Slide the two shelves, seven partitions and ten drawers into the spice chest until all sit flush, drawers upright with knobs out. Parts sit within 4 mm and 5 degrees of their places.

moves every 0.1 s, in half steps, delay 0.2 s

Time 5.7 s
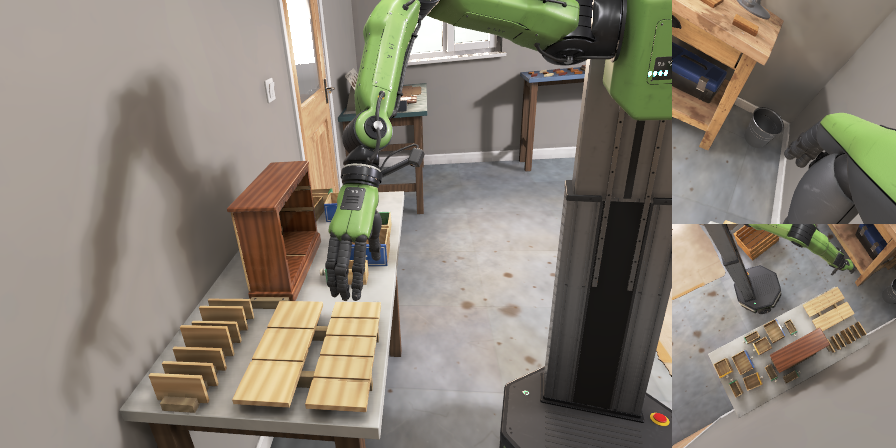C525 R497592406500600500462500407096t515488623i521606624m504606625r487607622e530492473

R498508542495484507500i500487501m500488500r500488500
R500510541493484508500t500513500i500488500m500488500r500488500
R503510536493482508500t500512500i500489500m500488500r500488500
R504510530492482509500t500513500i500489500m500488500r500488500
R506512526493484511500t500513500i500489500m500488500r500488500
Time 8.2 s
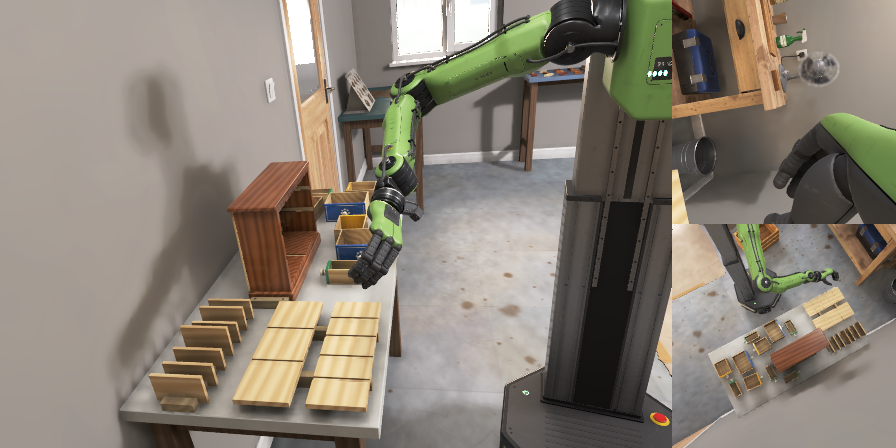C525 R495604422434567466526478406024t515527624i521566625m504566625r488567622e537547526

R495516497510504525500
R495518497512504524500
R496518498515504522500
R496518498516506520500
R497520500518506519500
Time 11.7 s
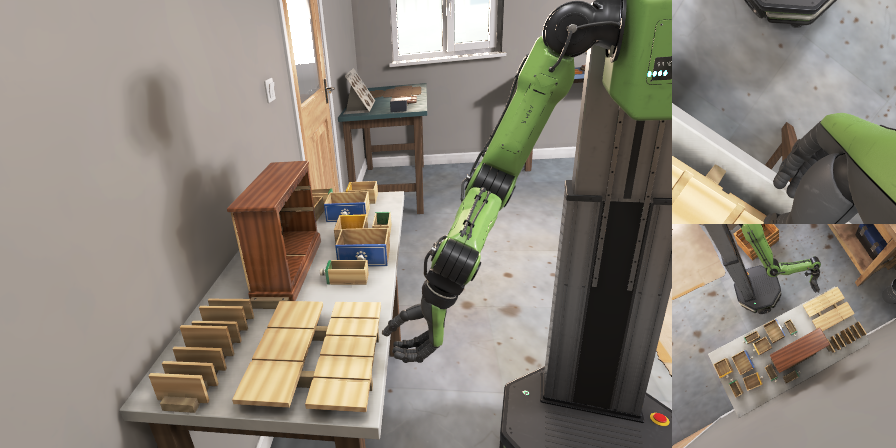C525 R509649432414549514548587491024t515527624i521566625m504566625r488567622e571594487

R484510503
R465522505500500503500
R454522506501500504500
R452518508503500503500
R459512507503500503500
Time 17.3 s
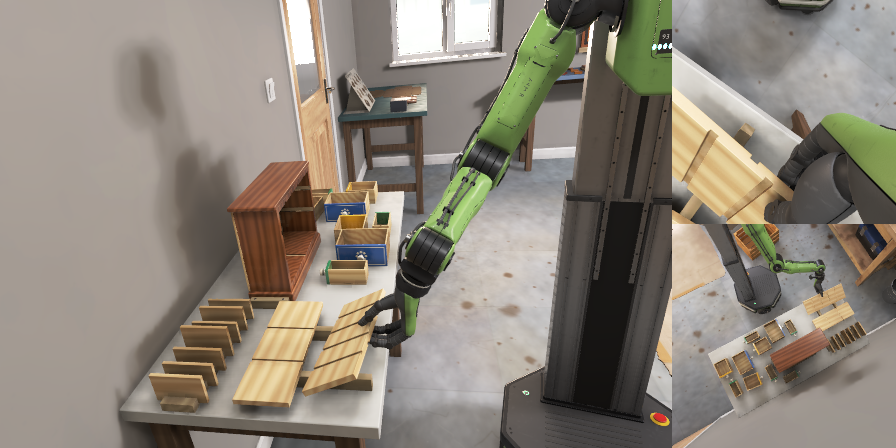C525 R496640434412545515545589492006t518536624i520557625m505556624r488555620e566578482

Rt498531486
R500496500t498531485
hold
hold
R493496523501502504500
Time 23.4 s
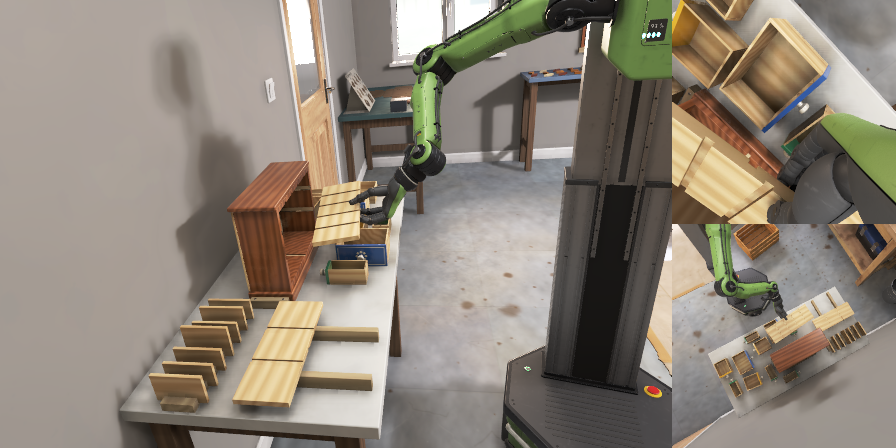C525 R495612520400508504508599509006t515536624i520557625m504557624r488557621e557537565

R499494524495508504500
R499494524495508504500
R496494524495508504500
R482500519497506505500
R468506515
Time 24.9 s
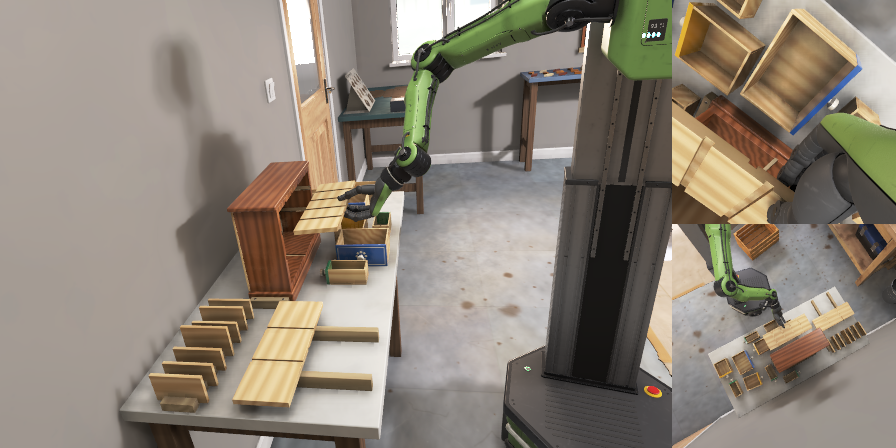C525 R487613531401504514504600504006t515536624i520557625m504557624r488557621e556534565

R482498499
R484498500
R492498499
hold
R500496500
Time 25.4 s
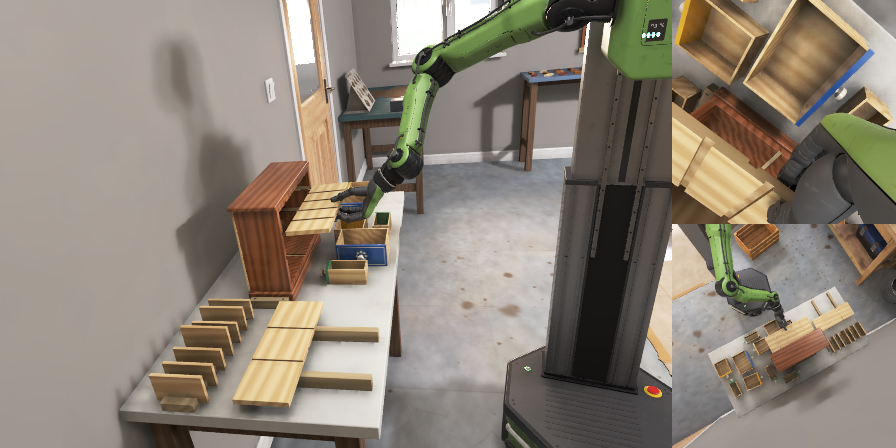C525 R482613531401503514503600503006t515536624i520557625m504557624r488557621e556537564

hold
hold
R499496498
R497496500
R497496500
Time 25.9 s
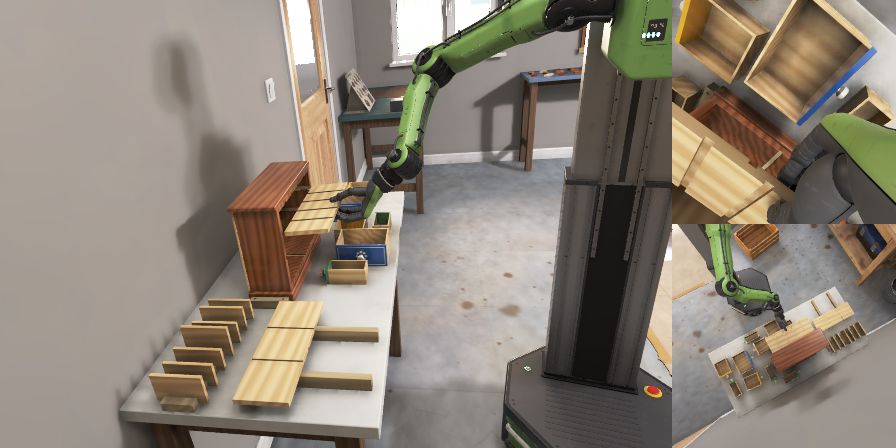C525 R482613532401503514503600503006t515536624i520557625m504557624r488557621e556537564

R497494500498498501500
R496494501
R494496502501500502500
R493498501
R490498500
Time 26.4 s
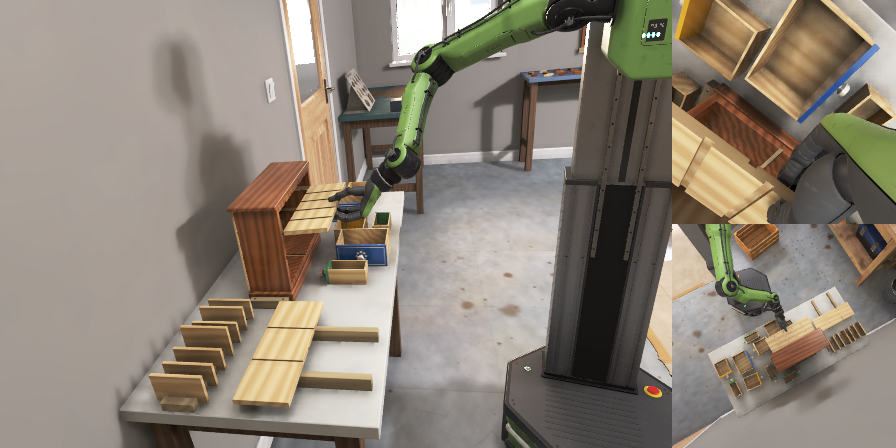C525 R481613532401503513503600503006t515536624i520557625m504557624r488557621e556536564

R488498502
R488498502
R490498500
R490498500
R490500500
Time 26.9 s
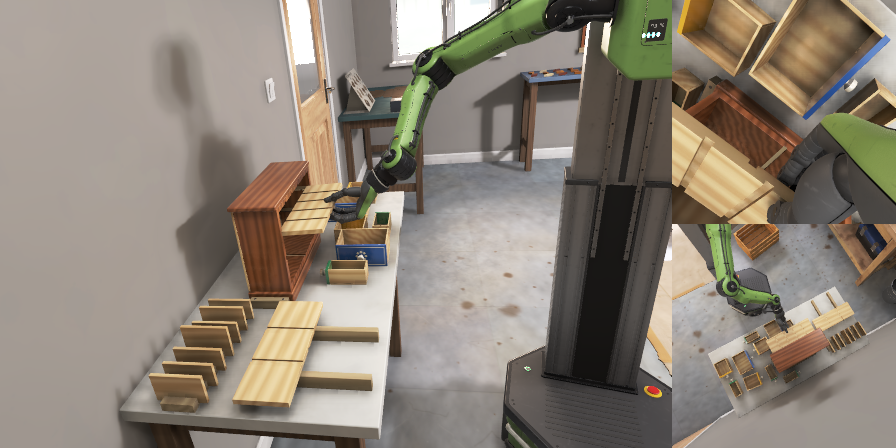C525 R478613532401502514503600503006t515536624i520557625m504557624r488557621e556538563

R488500502
R488500502
hold
R498498501500500500500
R500498500
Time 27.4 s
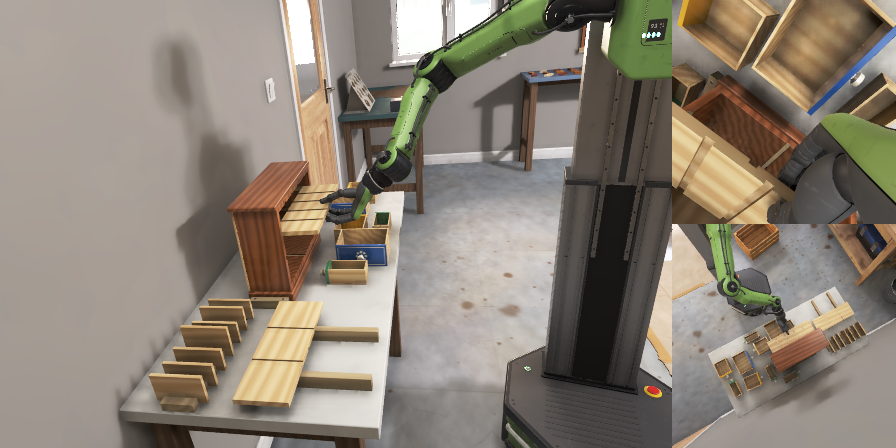C525 R475614533401502514502600504006t515536624i520557625m504557624r488557621e557540562

hold
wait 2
R488498502500502503500
R474500503
R468500505
R468498505500500503500
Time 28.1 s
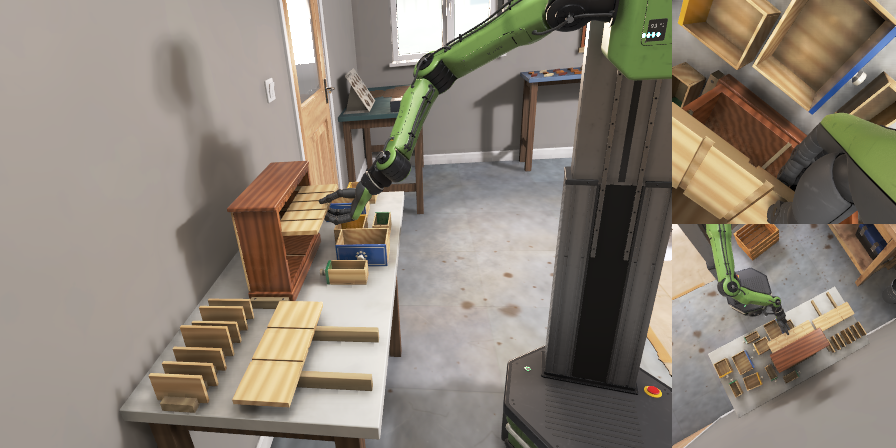C525 R474614533401501514502600503006t515536624i520557625m504557624r488557621e557541562

R470498504
R471498505501500502500
R471496505501500502500
R470496504500500503500
R473498504
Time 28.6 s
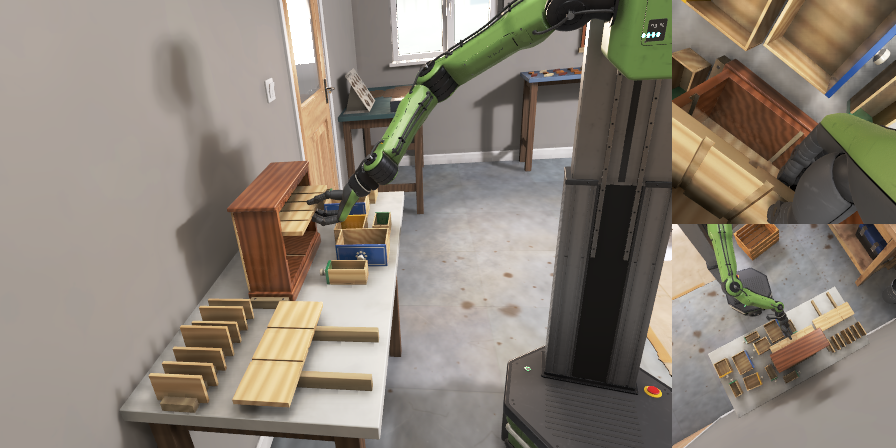C525 R466614534401500514500600504006t515536624i520557625m504557624r488557621e557545558

R477498503
R480496503501500502500
R481496502
hold
hold
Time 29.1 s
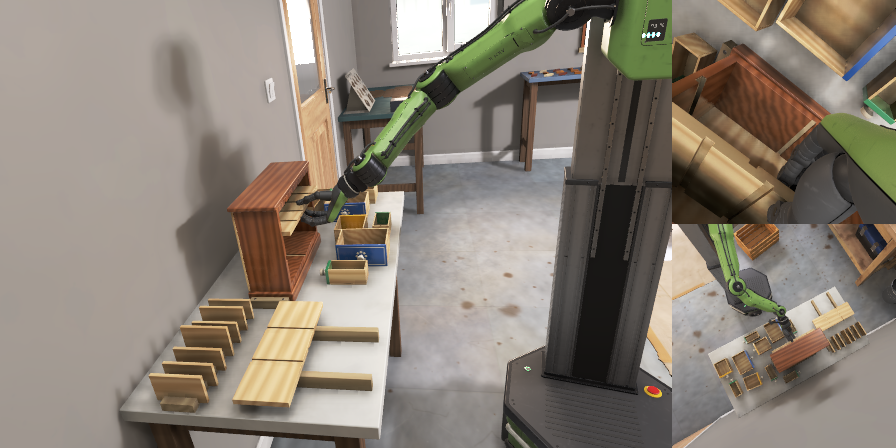C525 R458614536401498514499600504006t515536624i520557625m504557624r488557621e557549554

R500496500
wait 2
R496496501
R491496502
R488496502500500503500
R488496502
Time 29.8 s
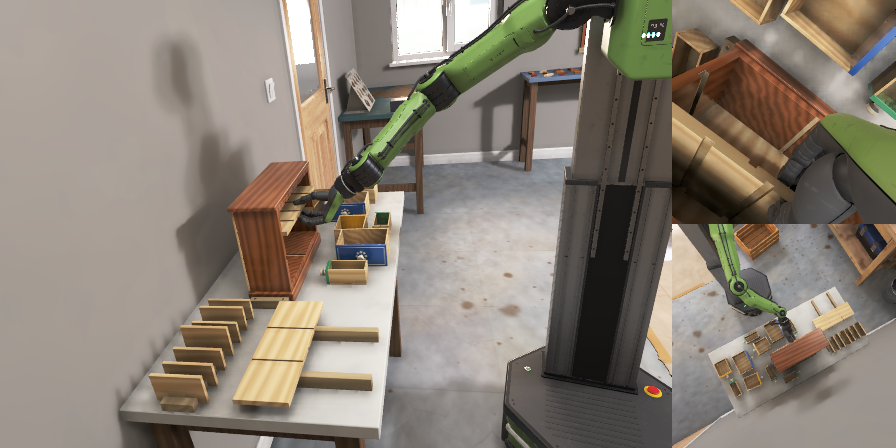C525 R457614536401498514498600504006t515536624i520557625m504557624r488557621e557550552

R490496500
R493496501
hold
hold
Rt503526488i500484493m500493497
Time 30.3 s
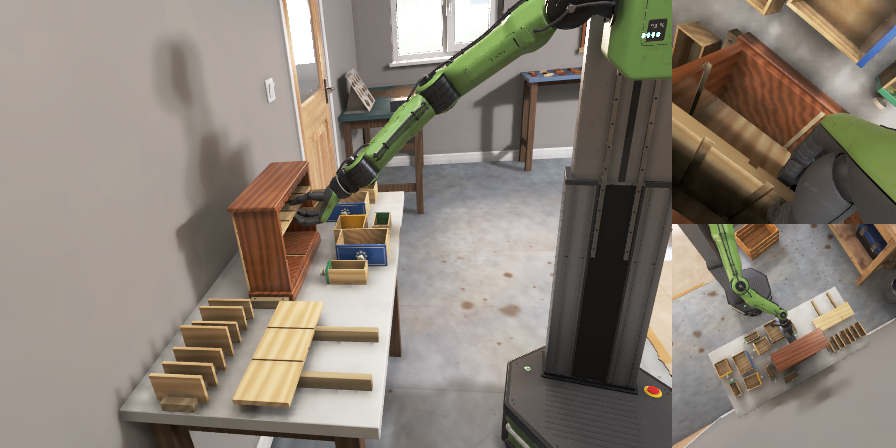C525 R454614536401497514498600504006t515536624i520557625m504557624r488557621e556551550

Rt501511497i500493498m500497499r500499500
Rt500499500i500501500m500501500r500501500
Rt499498500i499502500m500502500r500502500
Rt499498500i499503500m500503500r500504500
R503498500500500500500t500496500i500503500m500504500r500504500
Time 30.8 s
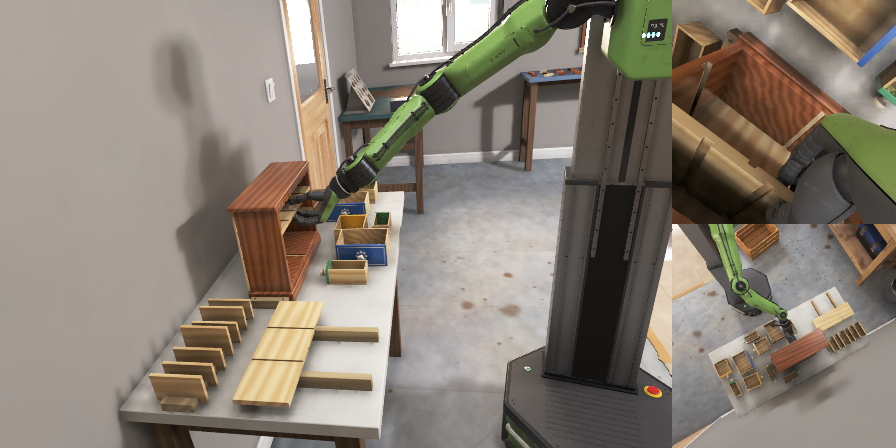C525 R454614536401497514498600504009t516534625i520558625m504558625r488558621e556551550

R516498497t500494500i500506500m500507500r500506500
R533498494i501506500m500506500
R543500493500500497500i501504500m500503501
R543500493t500499500i501500500
R539500494
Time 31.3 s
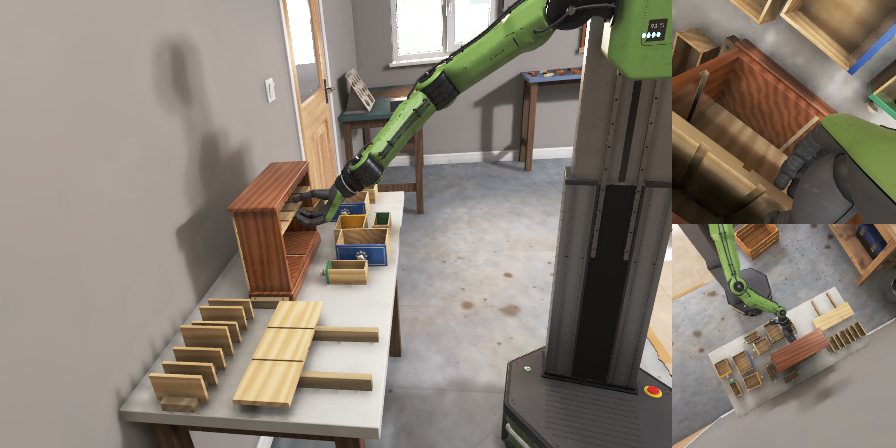C525 R458614535401498514498600504023t515528624i520566625m504566625r488565621e557549553

R530500496499502498500m500499500
R516500497
Rr500501500
hold
hold
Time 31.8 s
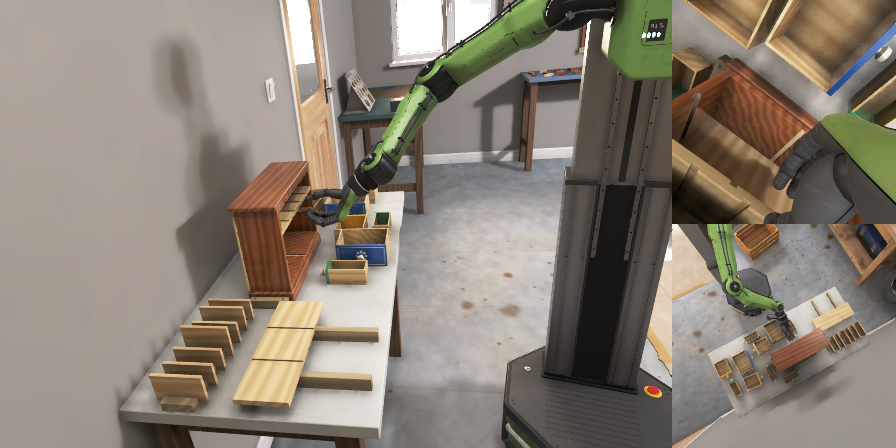C525 R466614534401499515500600504023t515528624i521565625m504565625r488566621e557545558

hold
hold
R502500499
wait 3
R513514484500502497500t500499500i500501500m500501500r500501500
R527530470501504494500
R541542452500504490500
R551546436500504487500
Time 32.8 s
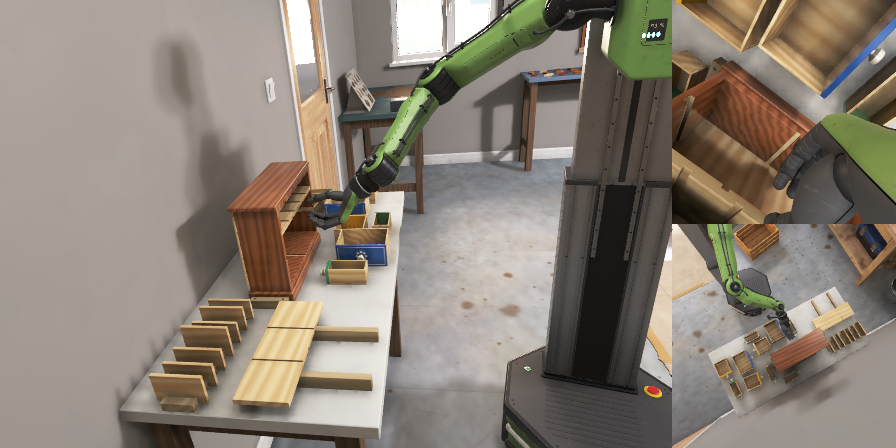C525 R468616532401501516501600503023t515527624i521565625m504566625r488567621e558547558

R559550420497502484500
R561548410496500483500
R560542403498500481500
R561534400498498481500
R558526397496494483500
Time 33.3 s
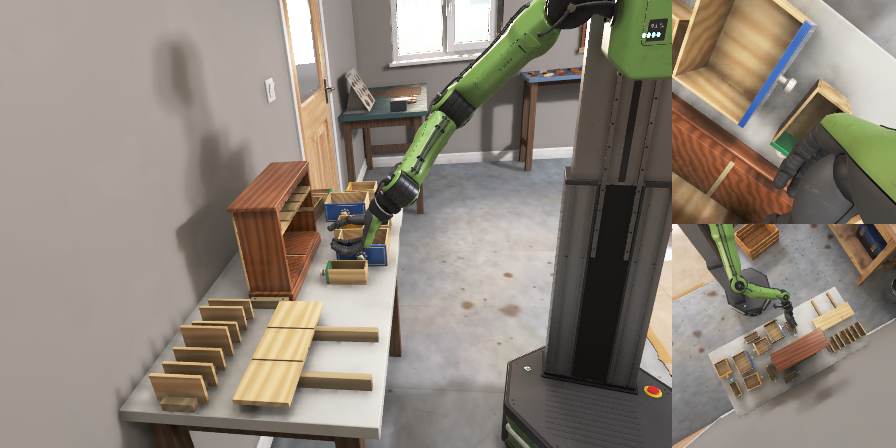C525 R482629512403515518515599502024t515527624i521566625m504566625r487567621e565562548

R559520394496492483500
R559512394496492483500
R557506392496492483500
R557500392496490483500
R557496392495488484500
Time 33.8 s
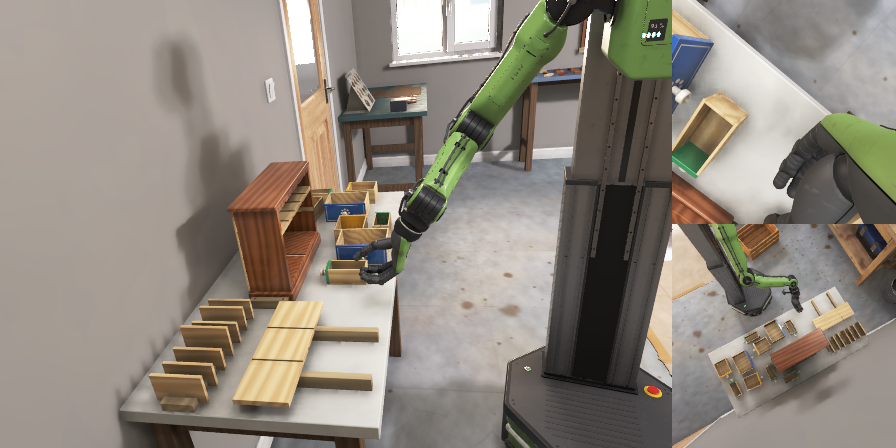C525 R498636484406531512531595500024t515527624i521566625m504566625r487567621e573574532

R554490401494486487500
R549486407496488488500
R543484422496490488500
R536486436498490491500
R526490453498492494500
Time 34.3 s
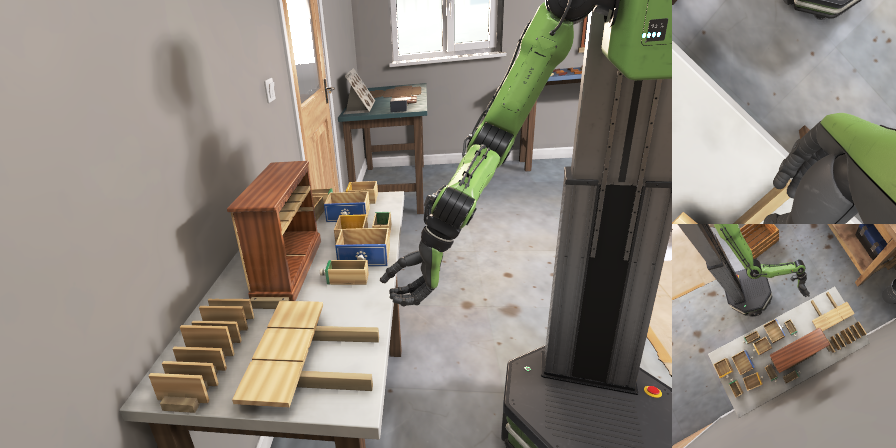C525 R512634456410544500544590500024t515527624i521566625m504566625r487567621e579579515

R518492468497496497500
R507494484499498498500
R503498495
hold
hold
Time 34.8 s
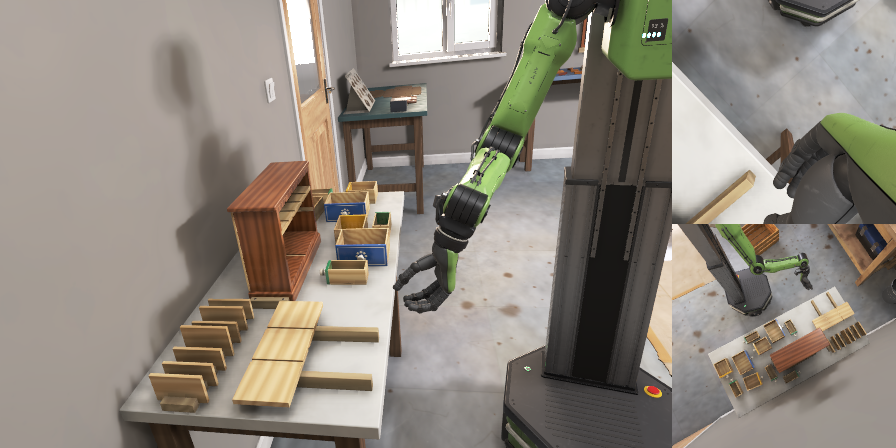C525 R517631447412548495548588501024t515527624i521566625m504566625r487567621e582580507

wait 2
B503500498
B513500492
B528500482
B541499474
R495506494 B551498467
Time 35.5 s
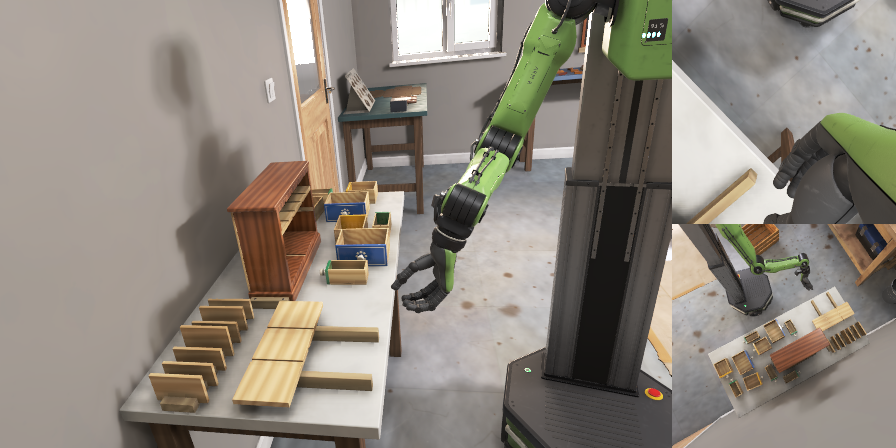C525 R515631446412548496548588500024t515527624i521566625m504566625r487567621e581580506

B558498464
B561498463
B558498464
B552498467
B544499473
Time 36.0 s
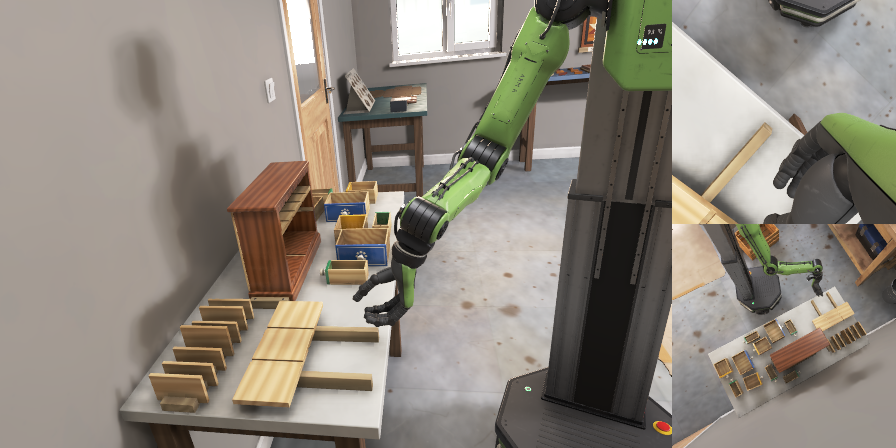C525 R493632440412548508547588494024t515527624i521566625m504566625r487567621e568580492

B532499481
B517500489
R504496502
hold
hold
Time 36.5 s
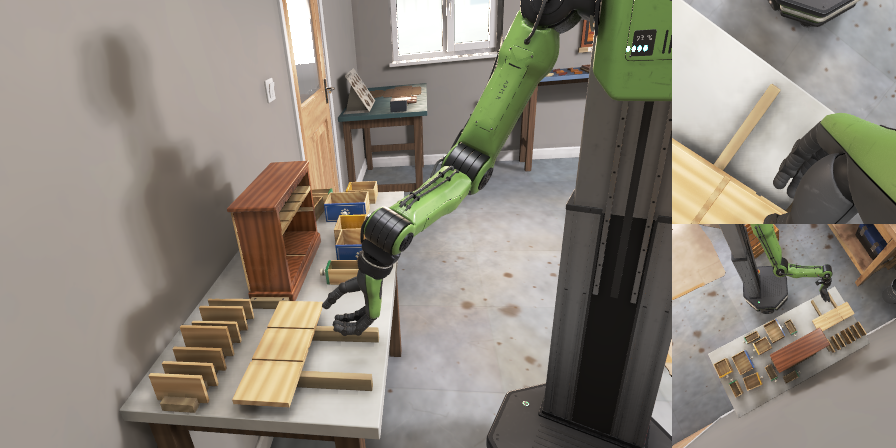C525 R480632437413548514547588491024t515527624i521566625m504566625r487567621e557580482

hold
hold
hold
hold
hold
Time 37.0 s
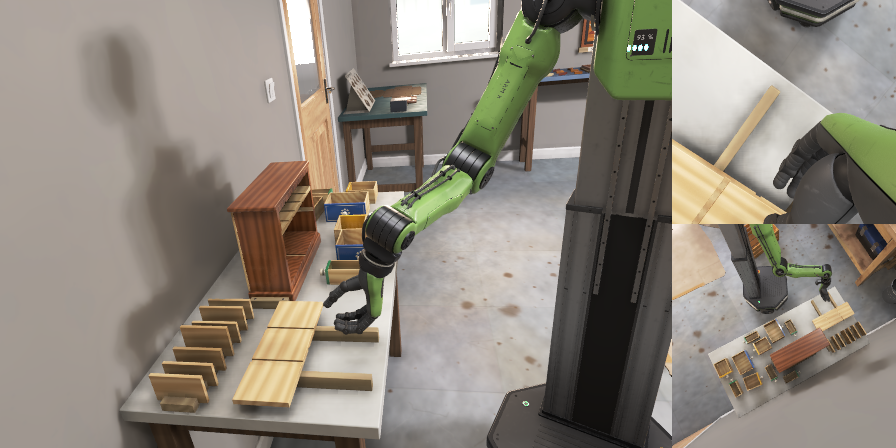C525 R481632437413548514547588491024t515527624i521566625m504566625r487567621e558580482

R500504500
R499518498e500518500
R500536497e500538500
R502546499e500548500
R500548500e500546500
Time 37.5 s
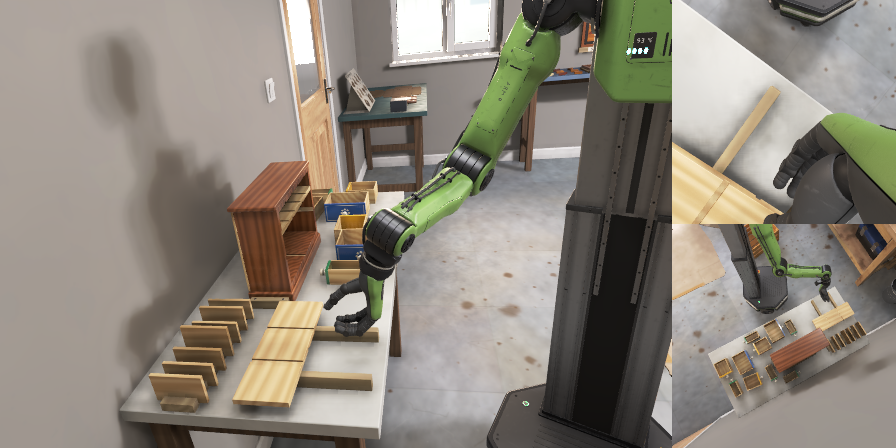C525 R481634437413548514547588491024t515527624i521566625m504566625r487567621e558581482

R500546500e500544500
R500534500e500538500
R502516499e500520500
hold
hold
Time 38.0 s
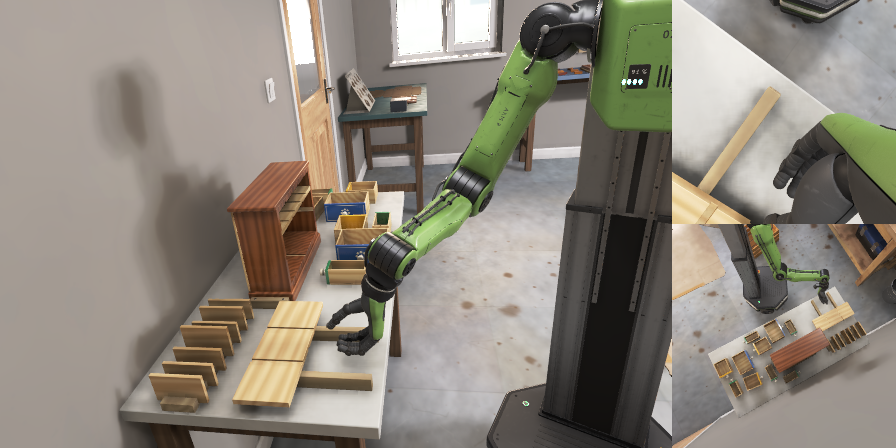C525 R481646437413548514547588491024t515527624i521566625m504566625r487567621e558593482

hold
hold
R488506502
R477512503501500502500
R471514505
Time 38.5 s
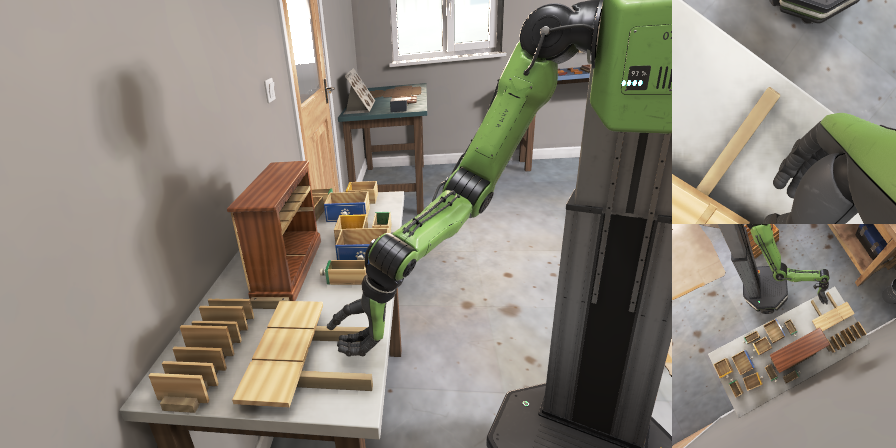C525 R481646437413548514547588491024t515527624i521566625m504566625r487567621e558594482

R472512507501500502500
R477510506
R484508503
R491504502
R498500501
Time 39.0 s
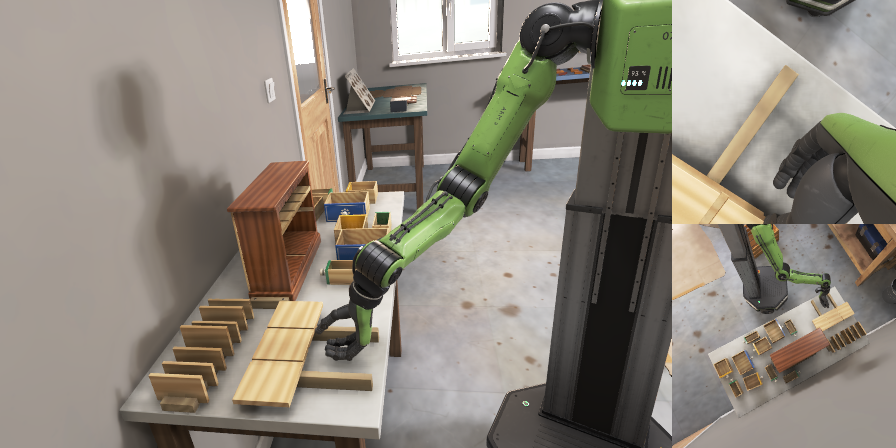C525 R474649439413547515546588492024t515527624i521566625m504566625r487567621e554592479

hold
R501500502500500500500
hold
R500500500
R494504499
R483512501
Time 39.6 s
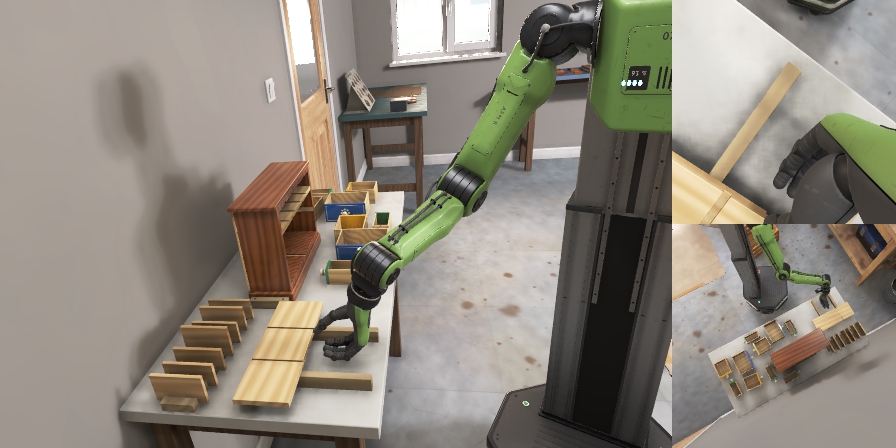C525 R473649439413546515546589492024t515527624i521566625m504566625r487567621e554592479

R474516503
R471518505
R471516505501500502500
R470508504
R471504503
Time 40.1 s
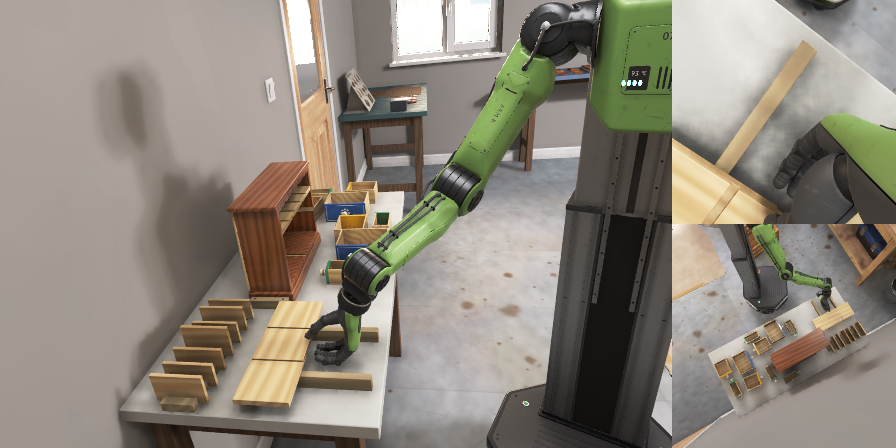C525 R467653440413546515545589492024t515527624i521566625m504566625r487567621e551589476

R474504503
R481502502
hold
hold
hold
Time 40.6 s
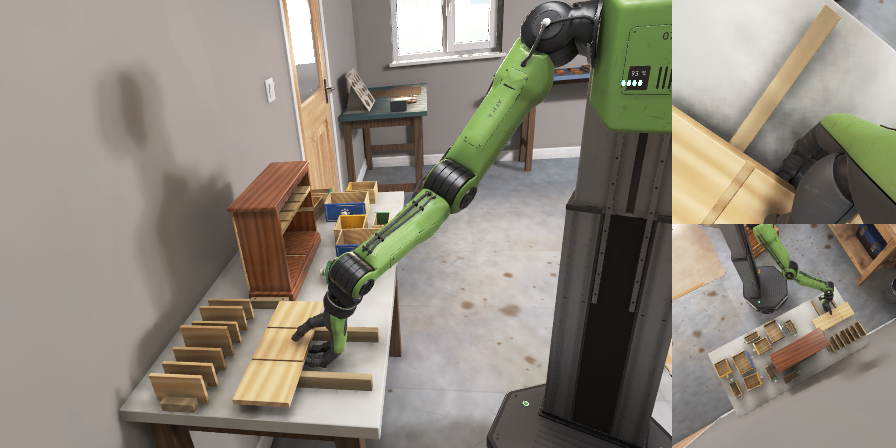C525 R461654441412545516545589492024t515527624i521566625m504566625r487567621e546585471

Rt500506500i500496500m500495500r500496500
R500500500
Ri500496500m500494500r500496500
Rt500500499i500495500m500494500r500496500
Rt500500499m500494500r500496500
Ri500495500m500494500r500496500
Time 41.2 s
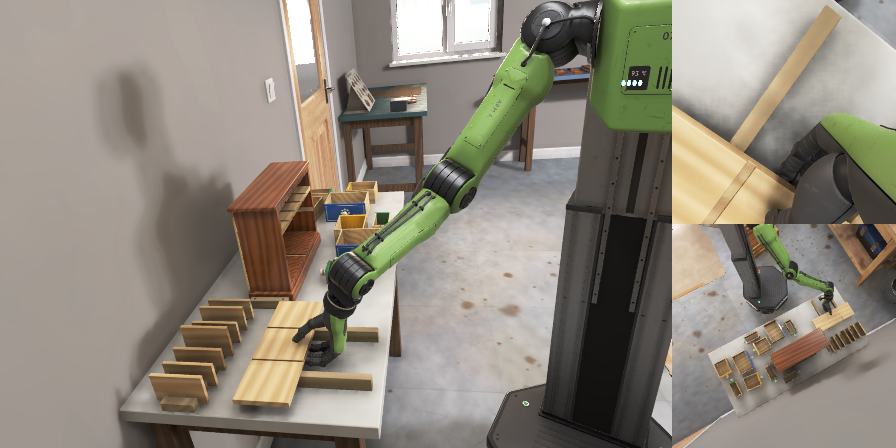C525 R461654441412545516545589492016t515531625i521562625m504561626r487563621e546585471

Rt500499500i500495500m500499499r500496500
Ri500495500r500501500
Rt501506499i500497499m500496499r500499500
Rt502519494i499491496m501492498r500498499
Rt503531488i499485493m501489496r501496499
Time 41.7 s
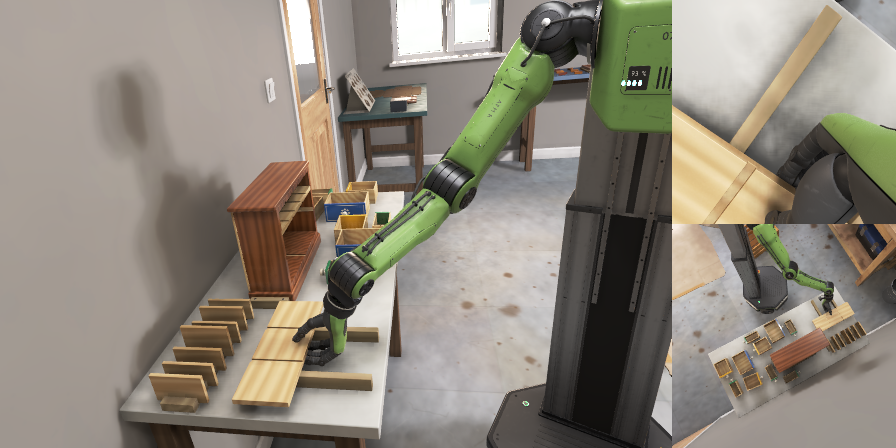C525 R461654441412545516545589492012t515529624i521557626m504557625r487559622e546585471

Rt504531486i499483491m501489494r501496498
Rt504531486i499481491m500489494r501495498
R502500499500500500500m500488494
Rt504530487r500496499
Rm501489495
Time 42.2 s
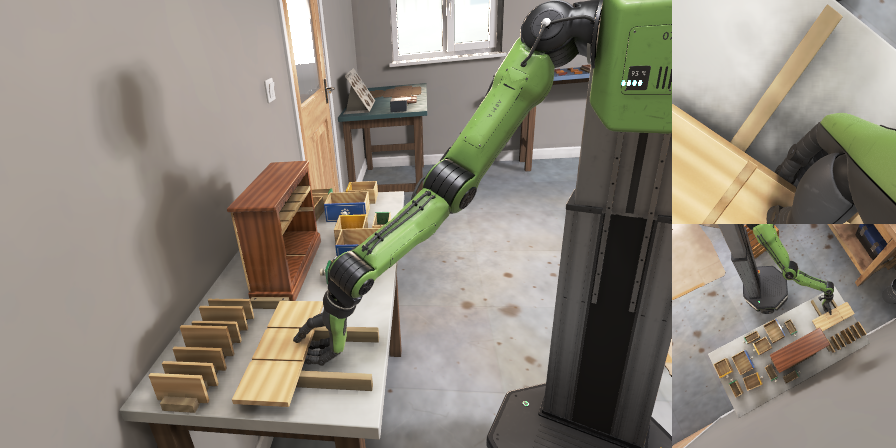C525 R461654441412545516544589492006t515534623i525556625m505555625r488559621e546585471

hold
Rt505532486i490481491
hold
R500504497
Rt506528488i494481491m500491495r501495498
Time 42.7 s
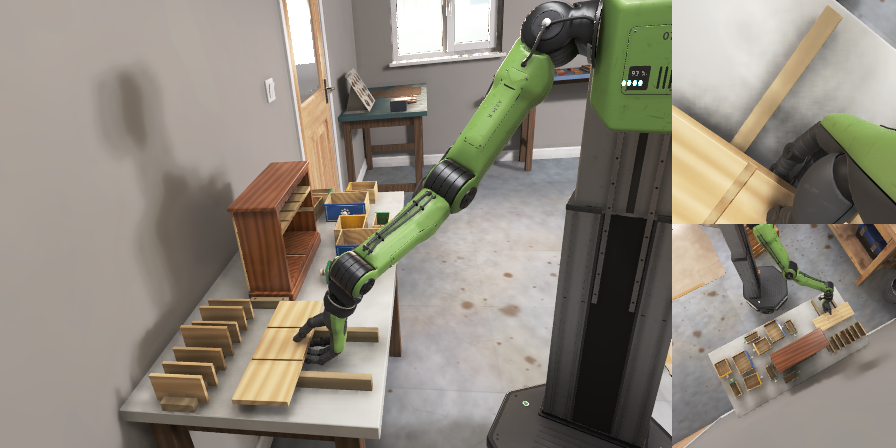C525 R461654441412545515544589492006t514533624i527556625m505553626r488558621e546585472

Rt506522492i495485493m500493496r501496499
Ri494484493
Rt506526490i493482492m500492496
Rt507527489m501491495r500495498
R502502496i501482492
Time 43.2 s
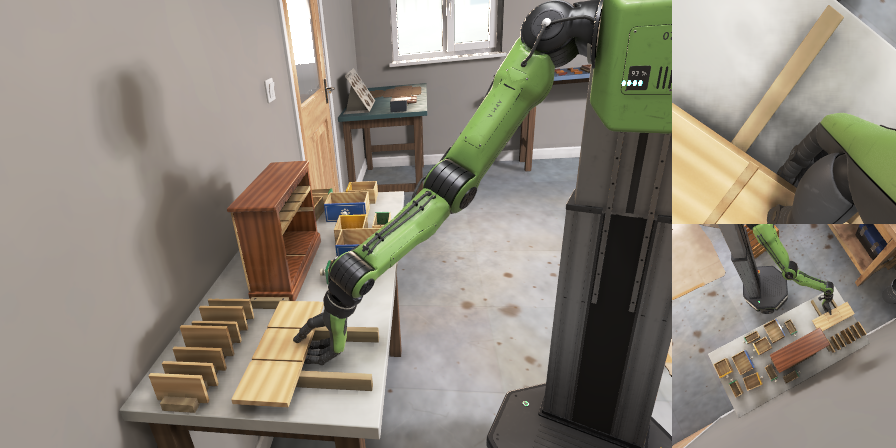C525 R461654441412545515544589492007t514533624i520556625m504554626r488559622e546585471

Ri503481492m501491495
hold
Ri500482492
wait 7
R499504493
R501504492499500498500
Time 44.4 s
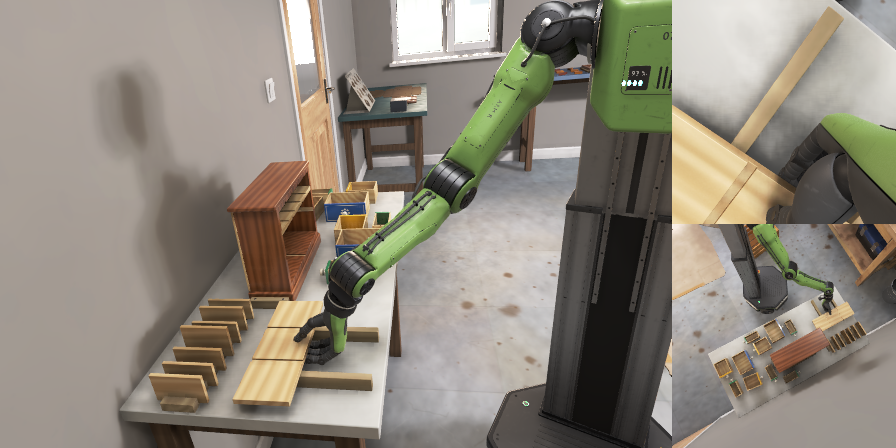C525 R461654441412545515544589493006t515533624i520556625m505553625r488558622e546585472

hold
hold
R502498493
R501486494e501482494
R501470494e499464496
R501454494e500458497
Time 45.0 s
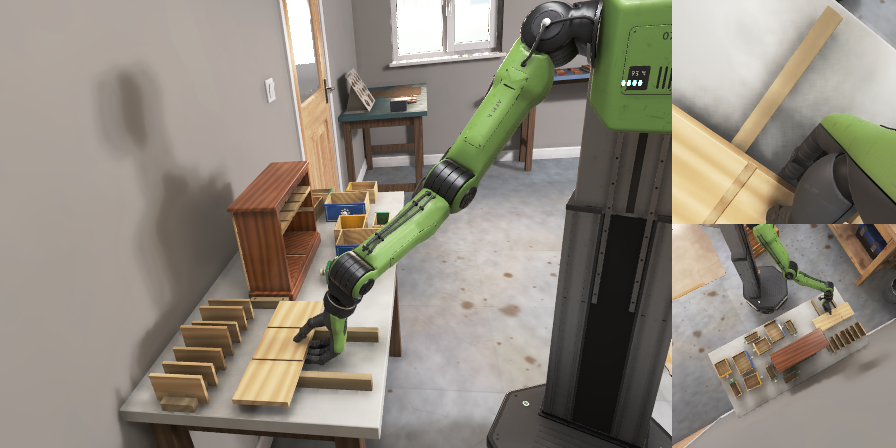C525 R461654441412545515544589493006t515533624i520556625m505553625r488558622e546585471

R502448496e501460502
R502450499t504527489e501458502
R500454500t502526489r500499500e501456502
R500460500t500526489m500493496r500499500e500456497
R500472500t499527488e499462496
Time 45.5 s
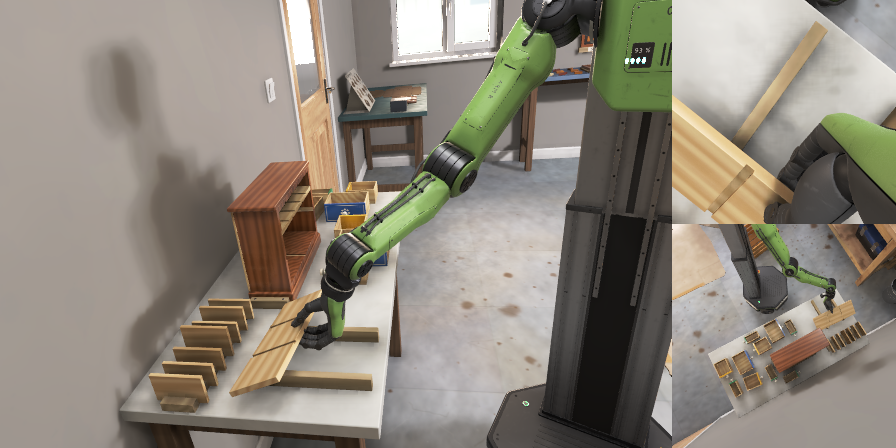C525 R461643441412545516545589493005t518534624i520556625m505552625r488554620e546575471

Rt498527488
Rt497527488
hold
hold
hold
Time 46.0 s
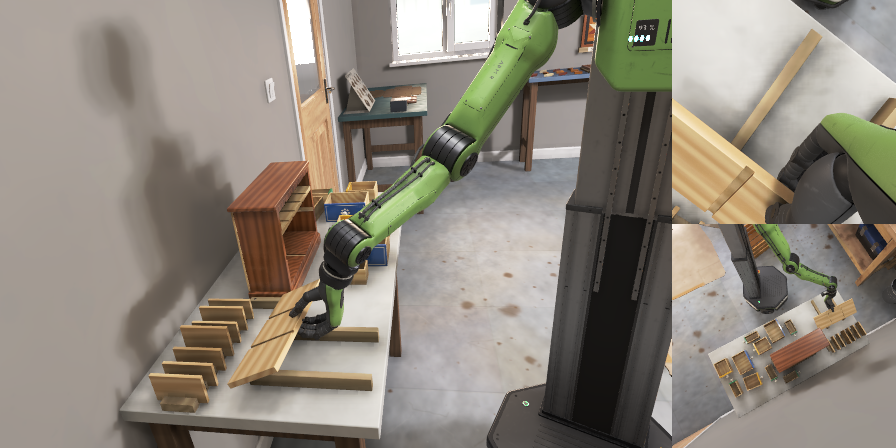C525 R461637440412546515545589492005t516534624i520555625m505553625r488555621e546567470

R498478491497502505500
R495456484492506509500
R494434479487510513500
R495416481484514515500
R498398491484516518500
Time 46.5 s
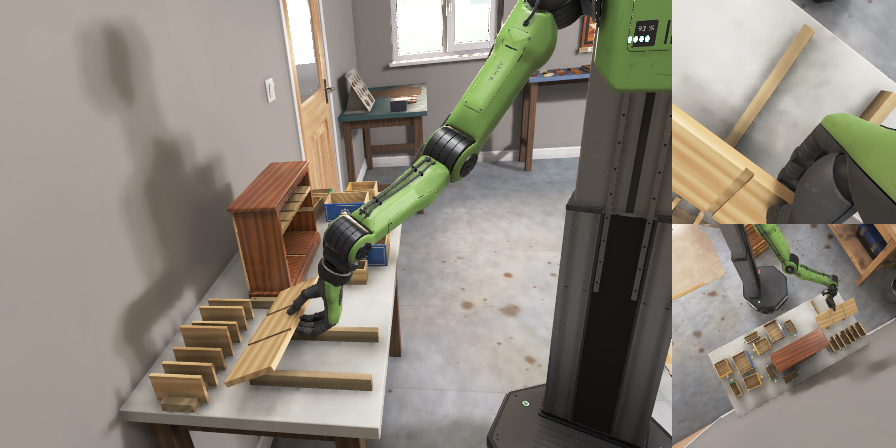C525 R460633438411544516542590489005t515534624i520555625m505553625r488556621e546568472

R506388508484518518500
R516392533487520518500
R521402555491522518500
R524416575497522518500
R525426588504520517500
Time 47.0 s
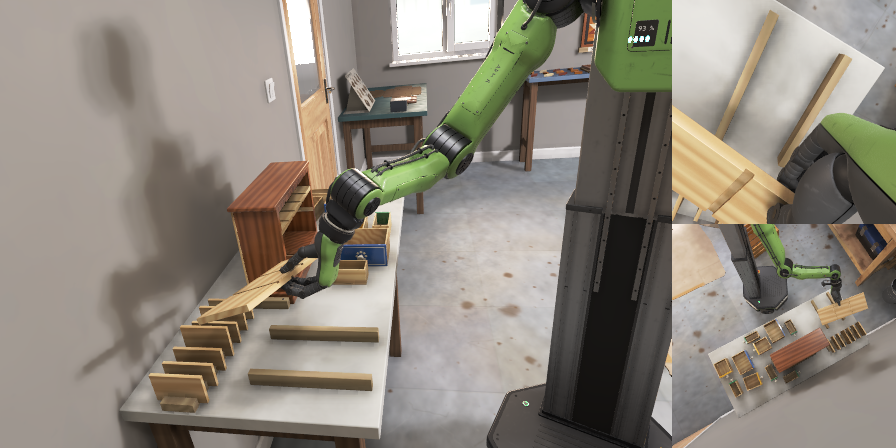C525 R461606438409533524525592471005t515534624i520555625m505553625r488556621e547570483

R525438598510520515500
R524448604516518513500
R520454607521518514500
R516454610524516514500
R514452610530516515500
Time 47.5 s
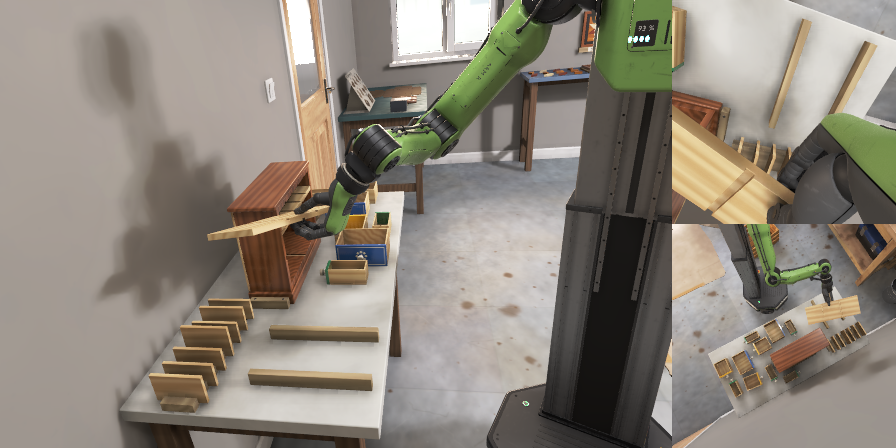C525 R469588462411519541507596472005t515534624i520555625m505553625r488556621e545565506

R509452611533516515500
R504448607535514515500
R499442601541512516500
R495438589541510516500
R490436577539508517500
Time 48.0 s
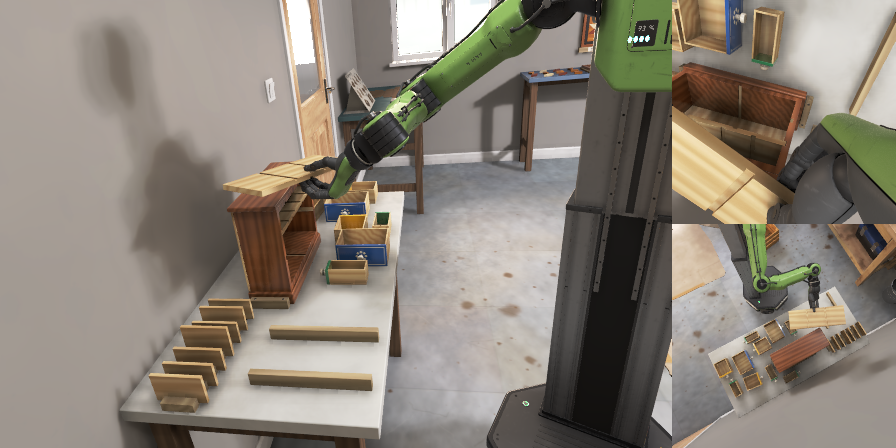C525 R472575490416494554492600498005t515534624i520555625m505553625r488556621e540547527

R489440560535506515500
R488448546531506513500
R491460530523504510500
R494470518516502507500
R498482510509502505500
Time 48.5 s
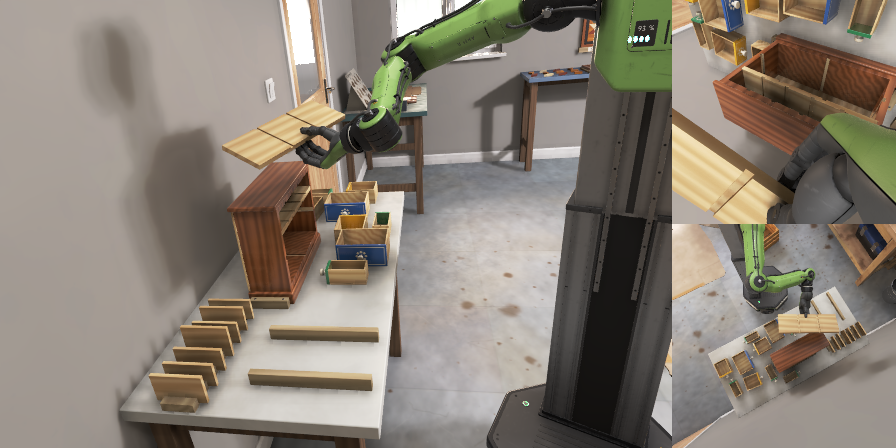C525 R470558509422465552480593532005t515534624i520555625m505553625r488556621e533526534

hold
hold
R500500500500500500500
hold
B500500499
B499500491
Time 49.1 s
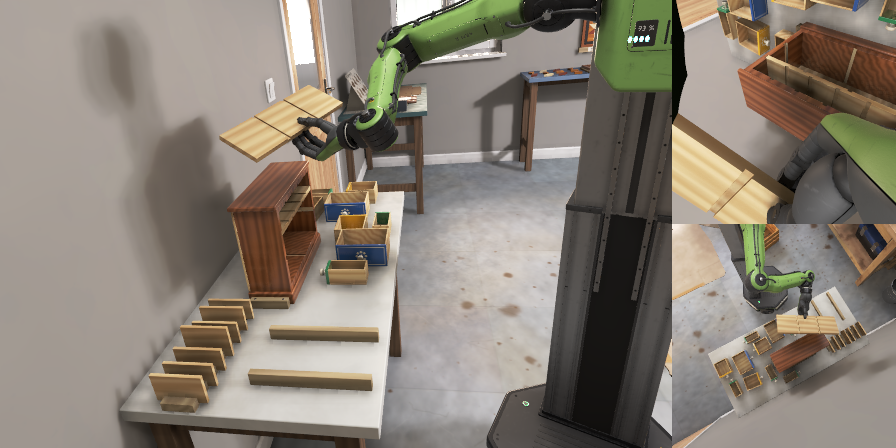C525 R469555511424459550477589539005t515534624i520555625m505553625r488556621e531521534

B499500476
B498500459
R504498505 B497500445
B496500436
R503498503 B496500432
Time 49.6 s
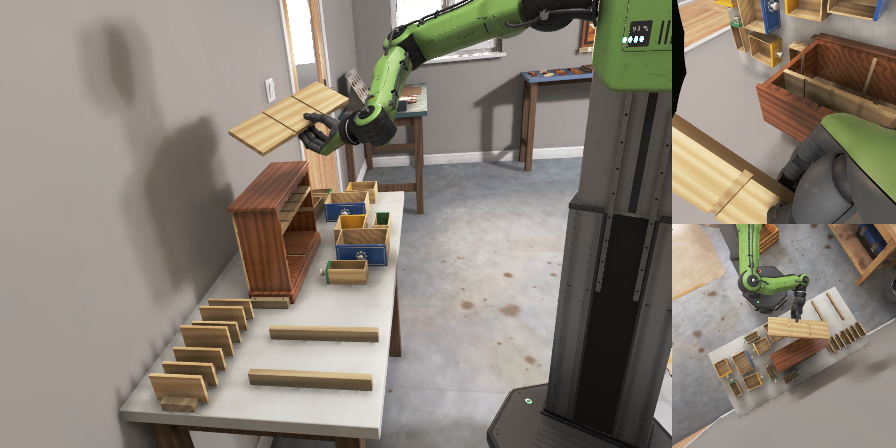C525 R474555526429459557481589541005t515534624i520555625m505553625r488556621e536521542

B496500434
R502496499 B497500440
B497500450
B498500464
R500498497 B499500481
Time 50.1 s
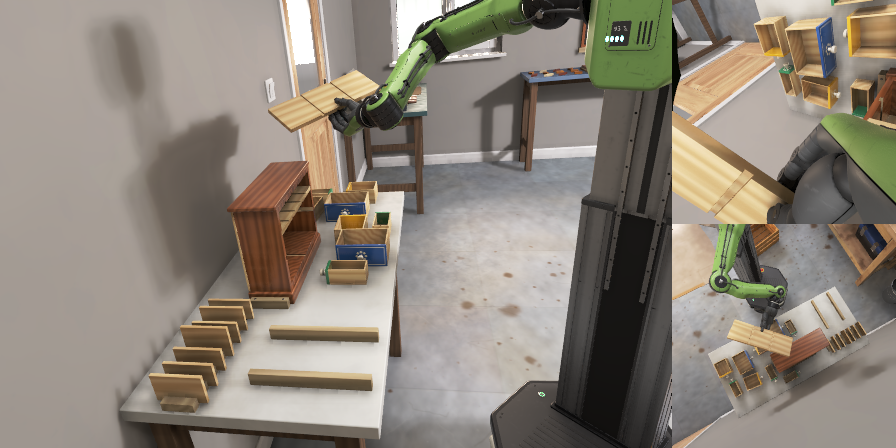C525 R493555567444459572491589544005t515534624i520555625m505553625r488556621e557521567

R499496496
hold
hold
hold
hold
